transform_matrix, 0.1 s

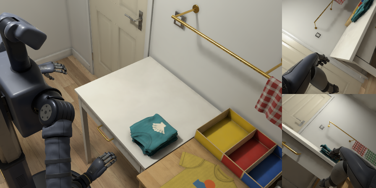R 262 -257 793, 78 12 -61, 60 9 79, 83, tips 15 -2 124, 21 96 125, 4 96 125, -12 96 122, -27 94 107. L 356 395 874, 62 0 -79, -68 50 -53, 83, tips 15 3 124, 21 -96 125, 4 -96 125, -12 -96 122, -28 -97 106. Base. Camera -204 -979 2095, 49 53 -69, 77 -64 6
right matrix: -0.148 0.604 0.783 0.262 0.989 0.089 0.119 -0.257 0.002 0.792 -0.611 0.793; gripper: 0.083; thumb: 0.015 -0.002 0.124; index: 0.021 0.096 0.125; middle: 0.004 0.096 0.125; ring: -0.012 0.096 0.122; little: -0.027 0.094 0.107
left matrix: -0.393 -0.682 0.617 0.356 -0.866 0.501 0.002 0.395 -0.310 -0.533 -0.787 0.874; gripper: 0.083; thumb: 0.015 0.003 0.124; index: 0.021 -0.096 0.125; middle: 0.004 -0.096 0.125; ring: -0.012 -0.096 0.122; little: -0.028 -0.097 0.106
base: 0.000 0.000 0.000

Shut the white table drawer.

done
